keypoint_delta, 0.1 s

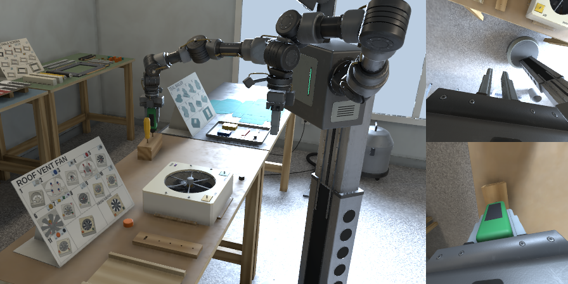R -278 718 2042, 0 100 0, 99 0 -11, 42. L 190 424 1158, 0 100 0, 27 0 96, 20. Base. Camera 878, 1 38 93, 100 -3 0

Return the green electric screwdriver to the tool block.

R500499500509500499490500501 L500500500 B500500500
